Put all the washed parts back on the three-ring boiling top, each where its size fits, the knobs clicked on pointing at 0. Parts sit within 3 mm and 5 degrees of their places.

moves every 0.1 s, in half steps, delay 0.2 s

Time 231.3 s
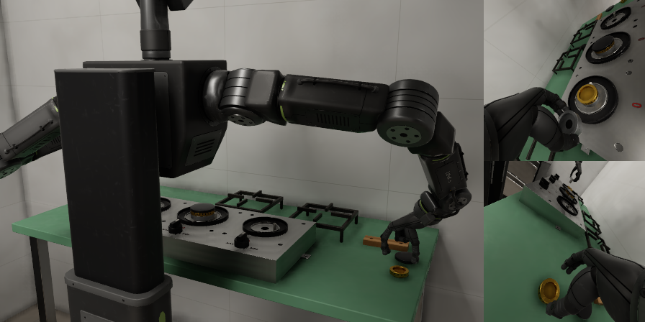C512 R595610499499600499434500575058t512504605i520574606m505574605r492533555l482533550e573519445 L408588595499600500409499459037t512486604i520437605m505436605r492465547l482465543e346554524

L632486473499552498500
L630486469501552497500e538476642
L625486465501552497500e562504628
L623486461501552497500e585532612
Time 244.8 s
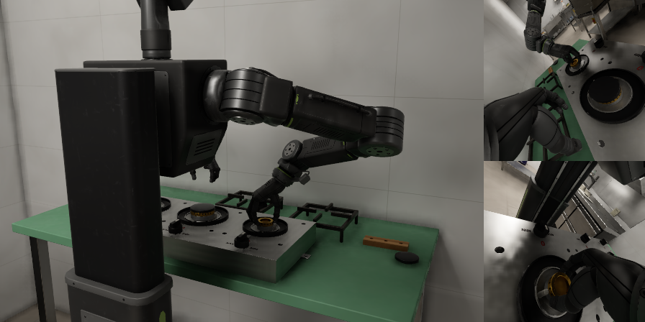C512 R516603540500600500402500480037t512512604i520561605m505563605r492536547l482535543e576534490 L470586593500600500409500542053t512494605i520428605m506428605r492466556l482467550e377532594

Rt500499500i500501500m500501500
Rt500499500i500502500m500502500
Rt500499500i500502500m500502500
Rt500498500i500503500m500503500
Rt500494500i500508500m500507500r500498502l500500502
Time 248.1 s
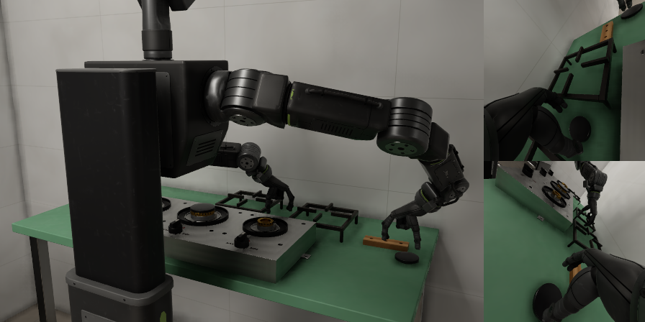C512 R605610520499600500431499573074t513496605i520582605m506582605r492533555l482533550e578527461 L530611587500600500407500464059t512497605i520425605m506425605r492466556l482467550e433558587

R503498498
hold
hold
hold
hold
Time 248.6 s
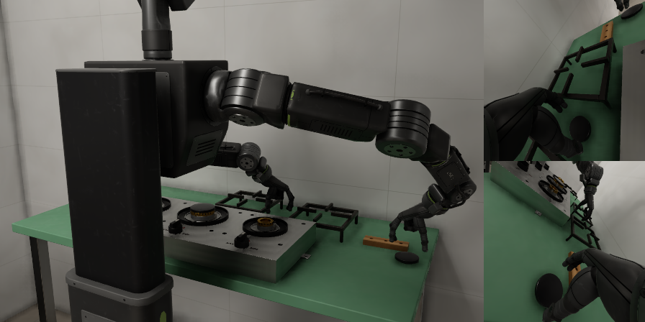C512 R608611519499600500434500575074t513496605i520582605m506582605r492533555l482533550e578528463 L530611587500600500407500464059t512497605i520425605m506425605r492466556l482467550e433558587

hold
R494498501
hold
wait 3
L498510501
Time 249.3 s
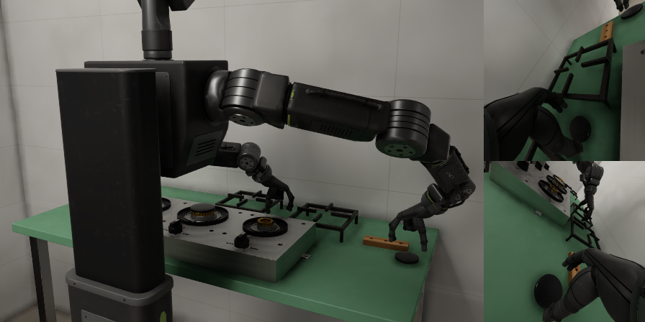C512 R607611519499600500434500575074t513496605i520582605m506582605r492533555l482533550e578528463 L530611587500600500407500464059t512497605i520425605m506425605r492466556l482467550e433558587

L499524503499500498500
L498536501
L498542501t500497500i500503500m500503500
L496540500t500495500i500505500m500505500
L497536499i500505500
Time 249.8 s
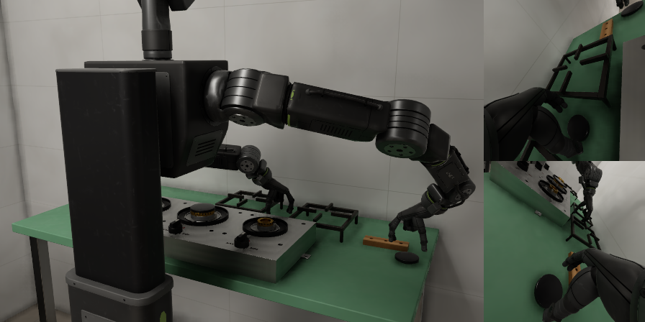C512 R607611519499600500434500575074t513496605i520582605m506582605r492533555l482533550e578528463 L530613587500600500407500464059t512497605i520425605m506425605r492466556l482467550e433559586

L497524499t500496500i500505500m500505500
Lt500496500i500505500m500505500
Lt500496500i500505500m500505500
Lt500496500i500505500m500505500
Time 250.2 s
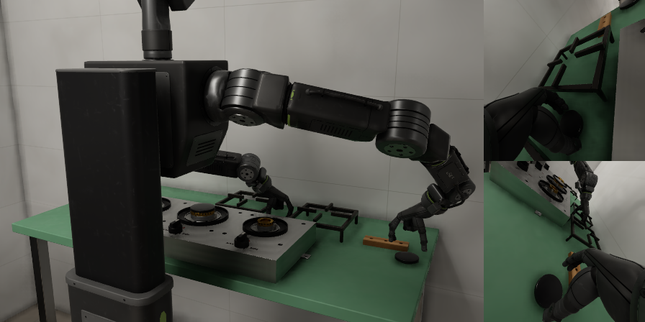C512 R607611519499600500434500575074t513496605i520582605m506582605r492533555l482533550e578528463 L530620588500600500407500464050t513492605i520430605m506430605r492466556l482467550e434561584

Lt500496500i500505500m500505500
Lt500501500i500499500m500505500
Lt500496500i500502500m500502500
Lt501487498i499506499m500505498r500500498l500500498
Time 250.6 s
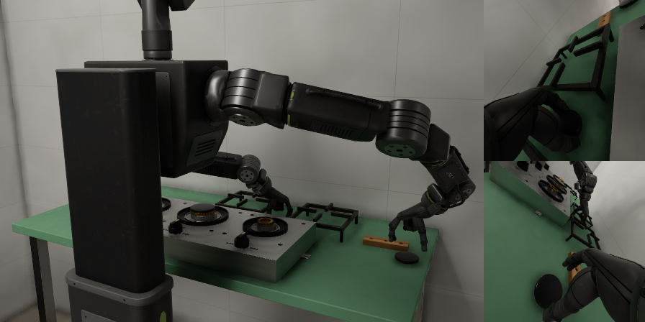C512 R607611519499600500434500575074t513496605i520582605m506582605r492533555l482533550e578528463 L530620588501600500407500464041t512489605i520435605m505436606r492466556l482467550e434561584

Lt502477496i499511498m500508497
Lt501480496i499509498r500500497
L497498499t501479496i499511498m499510497l500500498
L496486498500506500500r500500498
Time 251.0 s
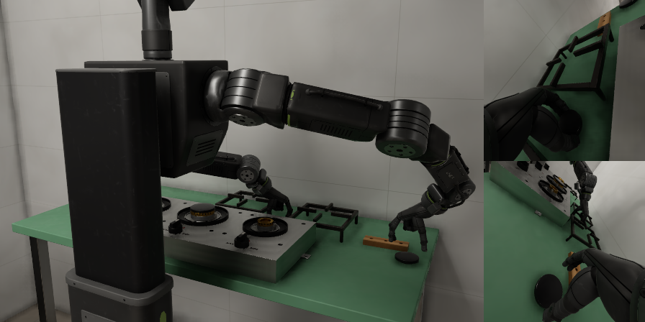C512 R607611519499600500434500575074t513496605i520582605m506582605r492533555l482533550e578528463 L530621587501600500407500464039t513488604i520436605m506437605r492466554l482467549e434561584

L496472498500512500500t502479496r500500498l501500498
L496456493500524500500t502478495i499511498m500511497r500500498l501500498
R497496499 L493448488500534500500r499500498
L490444478500542500500t502476495i499512498r499500498l500500498
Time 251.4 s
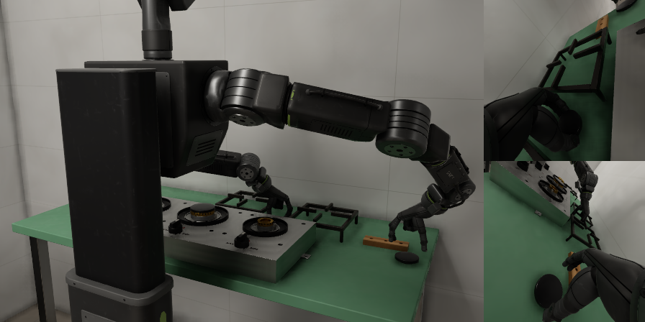C512 R607611519499600500434500575074t513496605i520582605m506582605r492533555l482533550e578528463 L530618587500600500406500467038t512487604i520436605m505437605r492466552l483467547e433561584

L487444469500546500500r500500498l500500498
L486446460500548500500r500499498e494458529
L485450453500550500500
L482454448500550500500
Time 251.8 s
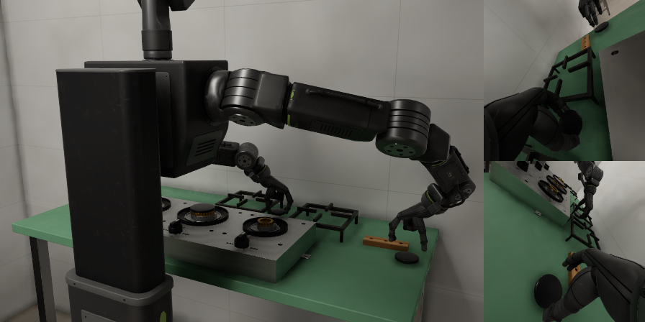C512 R607611519499600500434500575074t513496605i520582605m506582605r492533555l482533550e578528463 L529610584500600500401500489038t513487605i520436605m505437605r492466549l482467544e432555589

L480460445500552500500
L479464443500552500500
L479466440500552500500r500499499l500499499
R497498499 L480470438498550501500
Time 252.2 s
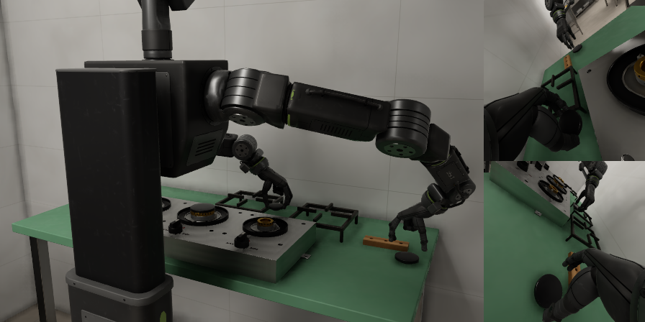C512 R607611519499600500434500575074t513496605i520582605m506582605r492533555l482533550e578528463 L526603576500600501401500516038t513487605i520436605m505437605r492466548l482467544e431550593

L480472438498550501500
L479474436498550501500
L478474437500552500500
L478474437500552500500
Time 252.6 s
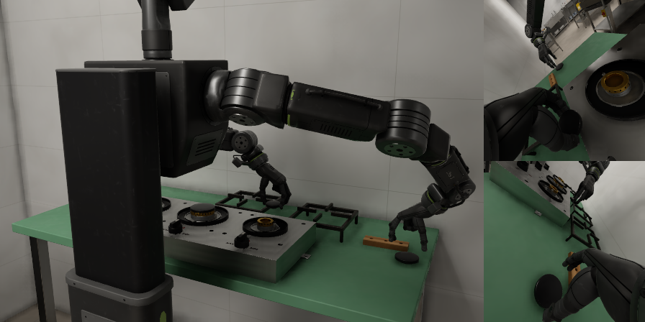C512 R607611519499600500434500575074t513496605i520582605m506582605r492533555l482533550e578528463 L524599566500600500410500543038t513487605i520436605m505437605r492465547l482466543e431547594

L478474437500550500500
L478476437500550500500e526488497
L479480436500550500500e527490494
L479484436498550501500e529496490
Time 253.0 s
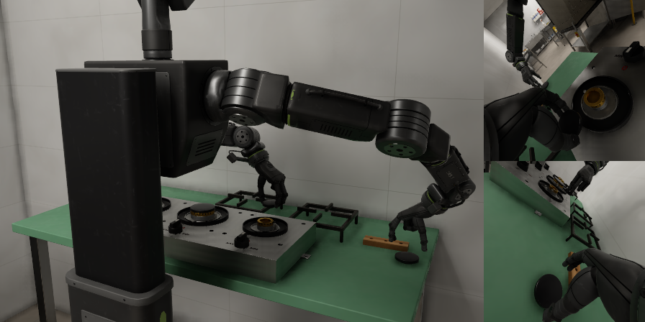C512 R607611519499600500434500575074t513496605i520582605m506582605r492533555l482533550e578528463 L521595556500600501425500566038t513487605i520436605m505437605r492465547l482466543e434545594

L478490437498550501500e531500487
L480502442498546501500e530504485
L482514453500542500500
L488520468500532500500
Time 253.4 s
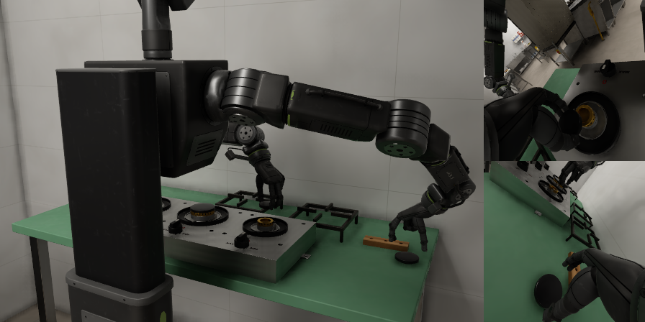C512 R607611519499600500434500575074t513496605i520582605m506582605r492533555l482533550e578528463 L518593546500600500446500584038t513487605i520436605m505437605r492465547l482466543e438544593

L492520482500524500500
hold
L495506496
L496502498
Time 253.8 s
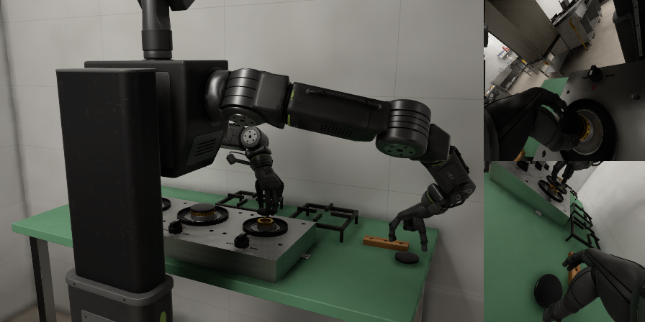C512 R607611519499600500434500575074t513496605i520582605m506582605r492533555l482533550e578528463 L517596541500600500462500592038t513487605i520436605m505437605r492465547l482466543e441545591

hold
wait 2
L499504498
L499510498
L499516498
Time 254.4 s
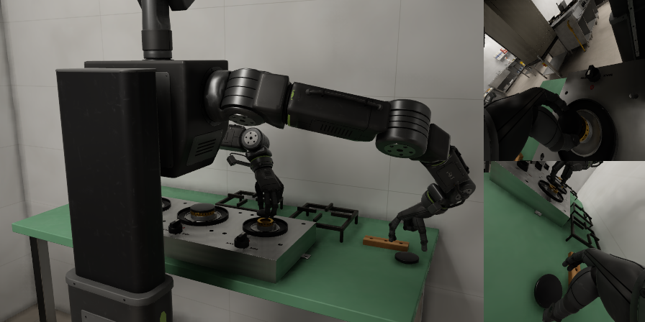C512 R607611519499600500434500575074t513496605i520582605m506582605r492533555l482533550e578528463 L517596541500600500463500593038t513487605i520436605m505437605r492465547l482466543e442546590

L499518498t501477494r499499499l500499500
L497520499
L497518499
hold
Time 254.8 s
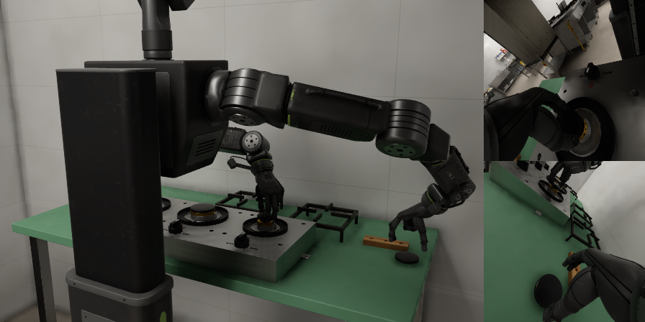C512 R607611519499600500434500575074t513496605i520582605m506582605r492533555l482533550e578528463 L517599541500600500463500593038t513487605i520436605m505437605r492465547l482466543e442547590

L497506499
hold
hold
Lt501482497i498510498m500509498
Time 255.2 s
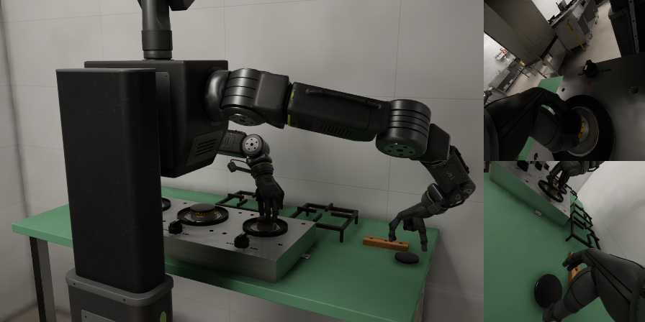C512 R607611519499600500434500575074t513496605i520582605m506582605r492533555l482533550e578528463 L517601541500600500463500593038t512487604i520436605m505437605r491464547l482465543e442548589

L497498499t500494500i499503500m500503500
Lt500501500i500499500m500499500
Lt500501500
Lt500501500i501498500m500498500
Lt500501500i500497500m500497500
Lt500505500i500494500m500494500r500501501l500500501
Lt501506500i500493500m500493500
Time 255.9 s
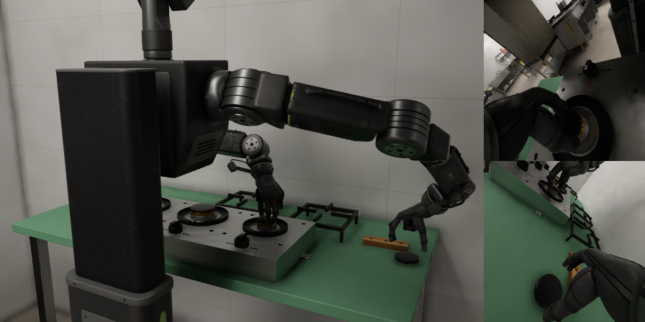C512 R607611519499600500434500575074t513496605i520582605m506582605r492533555l482533550e578528463 L517601541500600500463500593042t512490604i520434605m505435605r491464547l482465543e442548589

Lt501504500i500495500r500502505l500502504
Lr500501504l501503504
R497500499 L497496499l501502505
R497510499 L497480502r500500502
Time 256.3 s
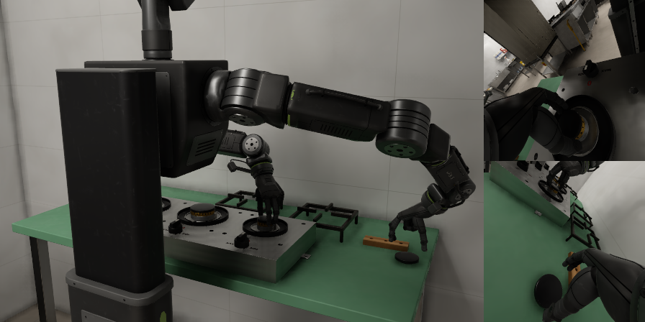C512 R607611519499600500434500575074t513496605i520582605m506582605r492533555l482533550e578528463 L517601541500600500463500593055t513495605i520427605m505428605r491466550l481466545e442548589

R497522499501500497500 L493464508500498500500
R496532500 L481454532500488500500r500500502l500500501
R496538500t500503500i500497500m500497500 L466456561500478500500l500500501
R495536499t500505500i500495500m500495500 L452464592500470500500r500500502
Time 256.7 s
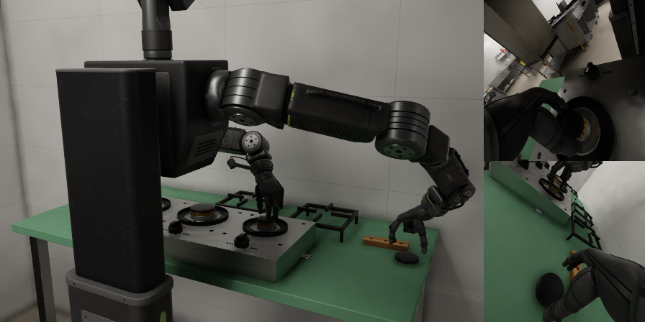C512 R608613519500600500434500575074t513496605i520582605m506582605r492533555l482533550e578529464 L516598541500600500463500593055t513495604i520427605m505427605r491466553l482468549e442547590

R496532500i500495500 L439474611500466500500e400476543
R497522499t500504500i500495500m500495500 L435480623500462500500e391474539
Rt500505500i500495500m500495500 L432482627500460500500r500500501e389474532
R496504498i500495500m500495500 L432484627500460500500e391476523
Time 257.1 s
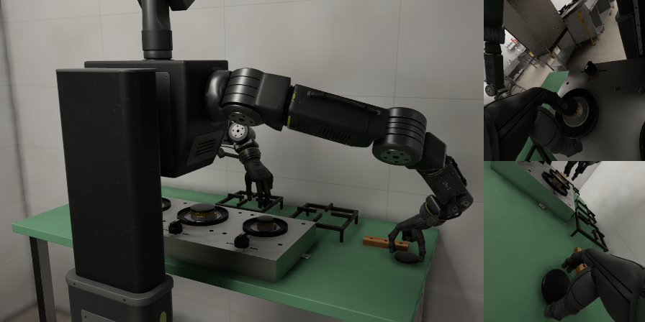C512 R607619520500600500434500575065t513500605i520577605m506578605r492533555l482533550e577532466 L509592555500600500448500586055t513495604i520427605m505427605r491466555l482468550e430544596

Rt500504500i500495500m500495500 L432484627500460500500e396478516
Rt500504500i500495500m500495500 L430486628500460500500e404478509
Rt500499500i500495500m499500500 L431486629500460500500
Rt500508500i500497500m500497499 L431486629500460500500
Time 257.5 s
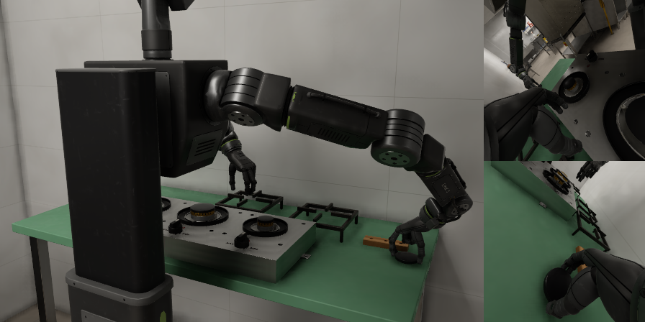C512 R607620519500600500434500575056t513504605i520572605m505573605r492533555l482533550e577534467 L498590575500600500431500572055t513495604i520427605m505427605r491466555l482468550e412540600

Rt501518499i499493500m500493499r500500498l500500498 L432486627500462500500
Rt501526497i499490499m500489498l501500498 L438486617501464502500
Rr500500497 L444488604501468502500
Rt501524497i499487499m500487498l501501498 L456490583501474502500
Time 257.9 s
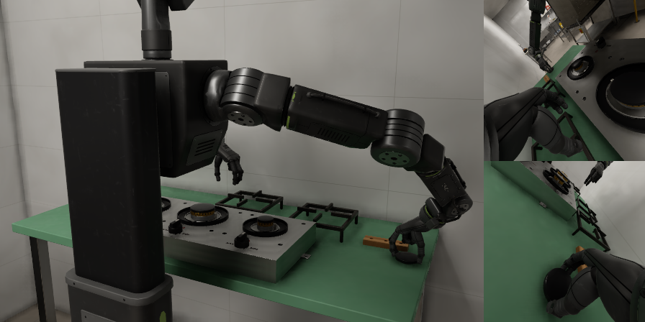C512 R607620519500600500434500575053t513506605i520571605m505572605r492533554l482533549e577534467 L488588596501600500417501555055t513495604i520427605m505427605r491466555l482468550e398537600

Rt502524497r500500498 L466492561502480499500
Rr500500498l500500498 L477494536
Rr500500498l500500498
L494498506
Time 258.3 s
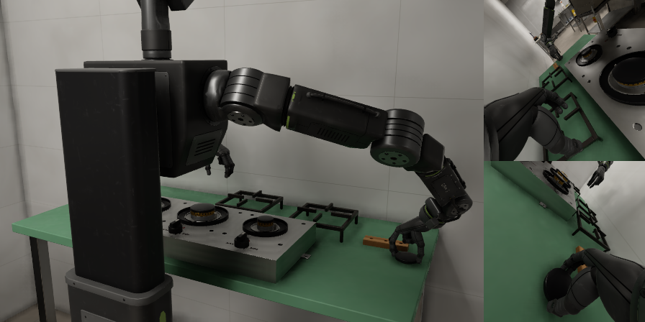C512 R607620519500600500434500575052t513506605i520570605m505571605r492533552l483534547e577534467 L481586609500600500410500543055t513495604i520427605m505427605r491466555l482468550e391535599

Rr500500498l500500498
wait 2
R497476502r500501499l500501499 L480500509
R490454506 L459498521e477488497
R471432521500502500500 L430498538
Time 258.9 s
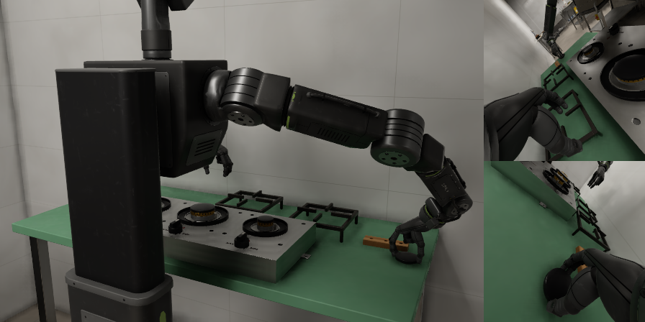C512 R607620519500600500434500575052t513506605i520570605m505571605r492533549l482534544e577534467 L480586610501600501409500542055t513495604i520427605m505427605r491466555l482468550e390535598

R447420535 L404498550
R419426556r500501499l500501499 L385500561
R399438569500504500500 L377500566
R385458577 L381500566
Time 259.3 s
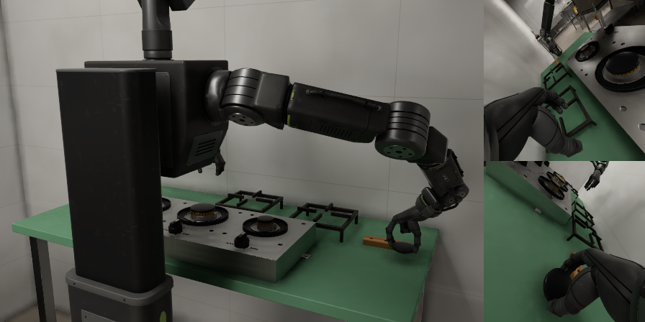C512 R604612522501600500434501576052t513506605i520570605m505571605r492534548l482535543e578528462 L471586615501600501409500542055t513495604i520427605m505427605r491466555l482468550e384533597

R376470581501504502500e504488507 L392500560
R373478580r499501499e506492518 L412500548
R370482579503504501500e507498528 L435500535
R370484575503504501500e507502533 L461500520
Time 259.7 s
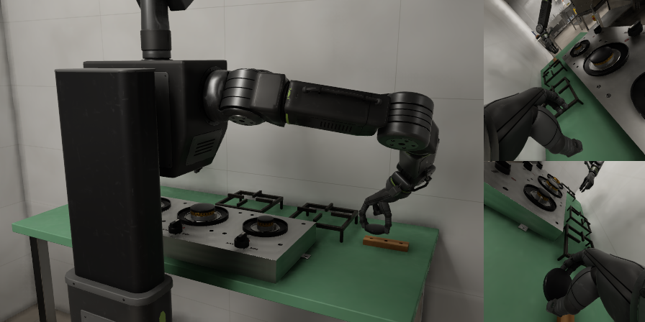C512 R590605532501600499436501577052t513506605i520570605m505571605r492535547l482535543e578524459 L455586624501600500409501542055t513495604i520427605m505427605r491466555l482468550e374531593

R367484574e508506546
R366482572501504502500e509508555 L492498502
R365482571501504502500e508508567
R364482569501504502500
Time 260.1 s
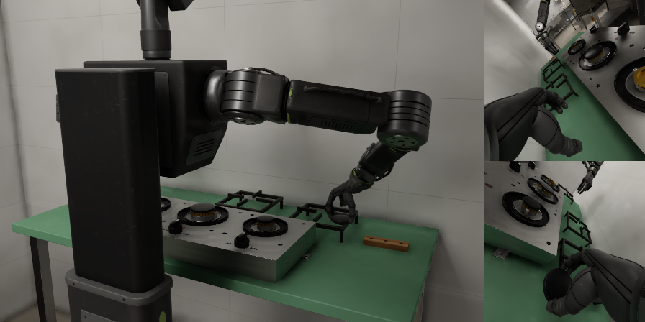C512 R569602544501600499437501578052t513506605i520570605m505571605r491536547l482536542e579524463 L445586629501600500409501542055t513495604i520427605m505427605r491466555l482468550e372530591

R364484564501504502500
R363484563501504502500
R362484561501504502500
R361482559501504502500
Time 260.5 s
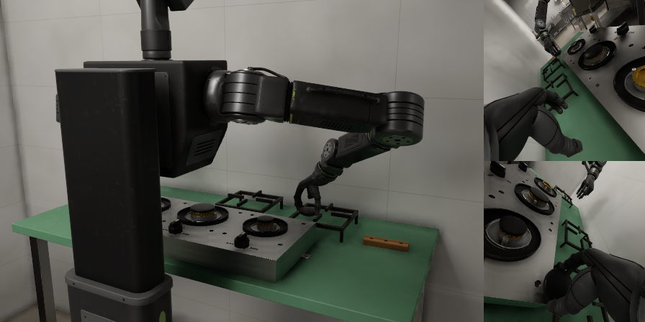C512 R545600556501600499439501579052t513506605i520570605m505571605r491536547l482536542e580525474 L444586630501600501409500542055t513495604i520427605m505427605r491466555l482468550e372530591

R359484556501504502500
R358484554503504501500e471536609
R360484553503506501500e463536611
R358482550
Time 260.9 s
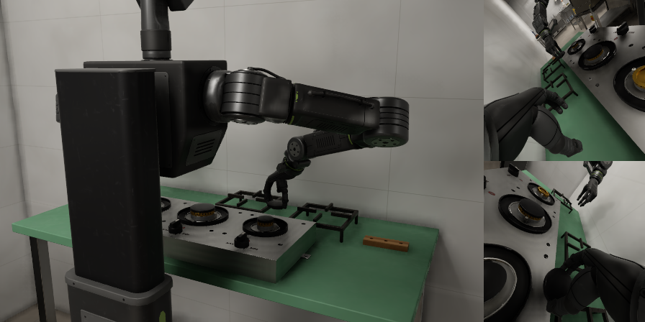C512 R523598566501600499440501580052t513506605i520570605m505571605r491536547l482536542e578530490 L444586630501600501409500542055t513495604i520427605m505427605r491466555l482468550e372530591

R358482547501504502500
R357484545501504502500
R356484543501504502500
R357484541e410536607
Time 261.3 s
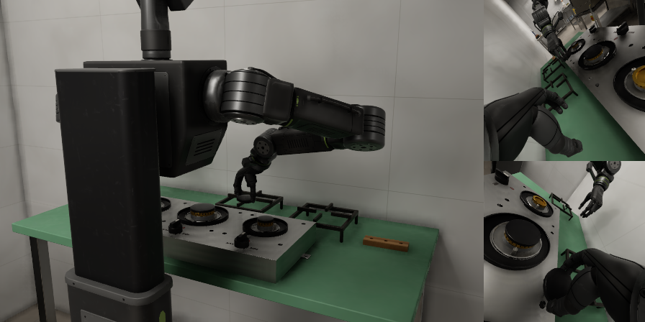C512 R501596574501600499442501581052t513506605i520570605m505571605r491536547l482536542e570536508 L444586630501600501409500542055t513495604i520427605m505427605r491466555l482468550e372530591

R356484539503504501500e402530602
R354484535503504501500e395522598
R355484533501504502500e386518591
R354484531501504502500e379514583
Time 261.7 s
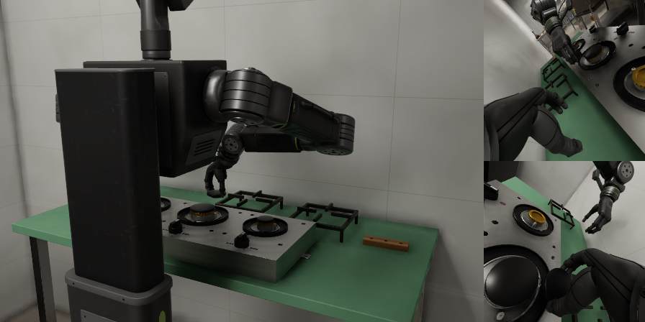C512 R478594581500600499444501583052t513506605i520570605m505571605r491536547l482536542e557542525 L444586630501600501409500542055t513495604i520427605m505427605r491466555l482468550e371530591

R356484530500504500500
R355486528502504499500
R355490525503504501500
R367502521e367528530
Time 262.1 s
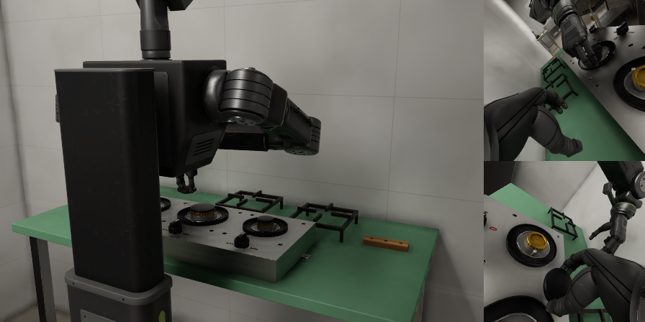C512 R454591586500600499446501584052t513506605i520570605m505571605r491536547l482536542e538544539 L444586630501600501409500542055t513495604i520427605m505427605r491466555l482468550e371530591

R383516517501504502500e381534513
R415528509e410534501
R447534505e438536492
R475526501e466528489
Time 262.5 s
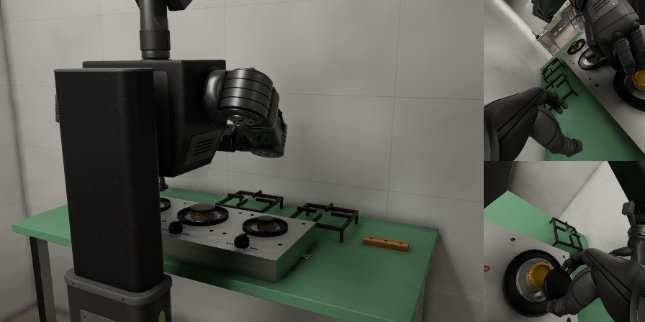C512 R435591589500600499447501585052t513506605i520570605m505571605r491536547l482536542e517548545 L444586630501600501409500542055t513495604i520427605m505427605r491466555l482468550e372530591

hold
hold
hold
R501500497
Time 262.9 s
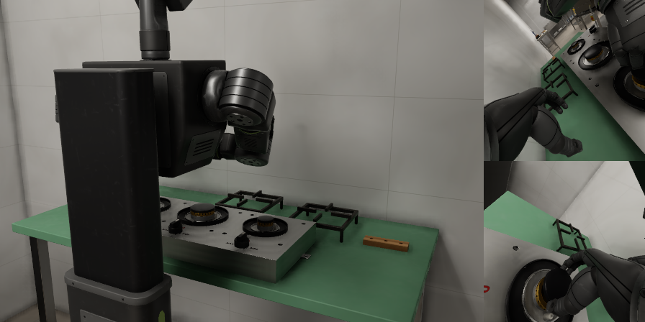C512 R426596591500600499448501585052t513506605i520570605m505571605r491536547l482536542e509552543 L444586630501600501409500542055t513495604i520427605m505427605r491466555l482468550e372530591

hold
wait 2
R504498495 L501498495
R506500494 L503498494
hold
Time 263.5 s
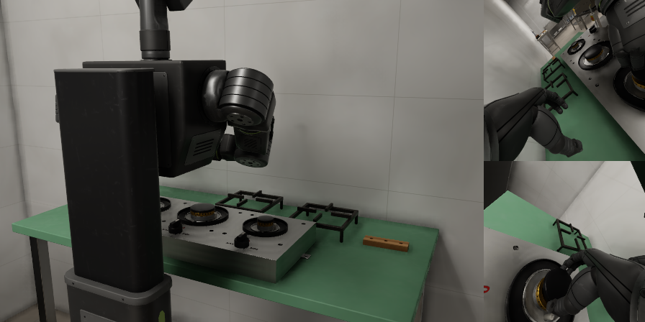C512 R425596591500600499448500585052t513506605i520570605m505571605r491536547l482536542e509553543 L444586630501600500409501542055t513495604i520427605m505427605r491466555l482468550e372530591

hold
L502498496
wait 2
R501502497
R502508499
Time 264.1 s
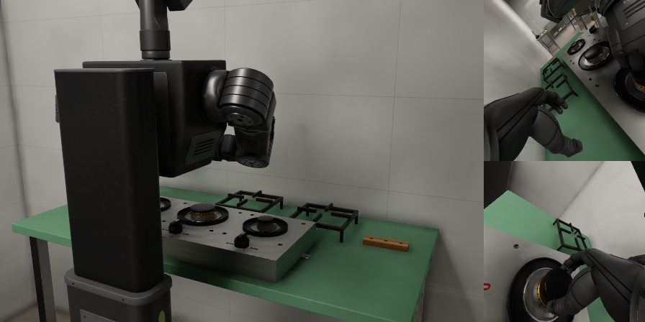C512 R426597590500600499448500585052t513506605i520570605m505571605r491536547l482536542e510553543 L445586629501600501409500542055t513495604i520427605m505427605r491466555l482468550e372530591

R502514499
R502516499e494518490
R501518497e492524486
R501516497e491526484
